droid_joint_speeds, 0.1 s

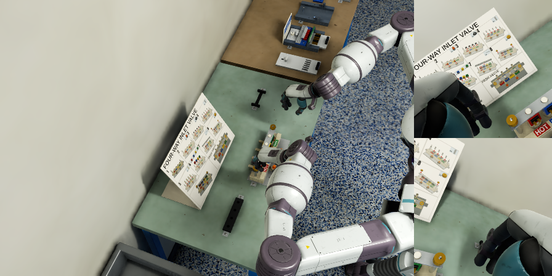R joints 115 70 -98 136 50 -84 87, 586 -278 203, 4 -2 -100, 95 -30 5, 32, tips 21 32 153, 34 84 155, 9 84 154. L joints 124 44 -107 134 53 -77 94, 584 55 206, 4 -1 -100, -100 6 -4, 32, tips 21 -31 153, 34 -84 154, 9 -84 154. Torso joints 503. Base. Camera 334 975 1772, 28 -50 -82, -91 -40 -7

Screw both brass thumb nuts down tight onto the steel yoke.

[0.00, 0.02, 0.00, 0.00, 0.01, 0.02, -0.05, 0.73, 0.000, 0.000, 0.000, 0.000, 0.000, 0.000, 0.000, 0.000, 0.000, 0.01, 0.00, 0.01, 0.01, 0.01, -0.01, 0.00, 0.73, 0.000, 0.000, 0.000, 0.000, 0.000, 0.000, 0.000, 0.000, 0.000, -0.001, 0.000, 0.000, 0.00]
